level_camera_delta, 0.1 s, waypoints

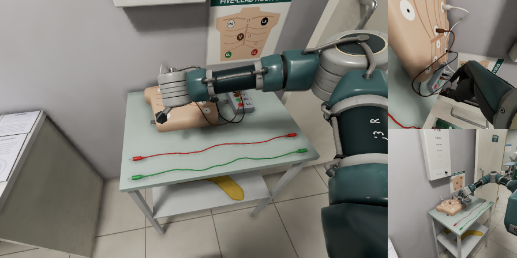R 64 389 468, 75 62 23, -30 1 95, 8, tips 15 30 124, 15 63 125, 6 44 74, -10 40 66, -21 39 60. Base. Head -10 50. Camera 528, 0 77 64, 100 0 0

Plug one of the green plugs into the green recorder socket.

R580510460499503501501t500500500i500500500m500500500r500500500l501500500 B500500500 E502499
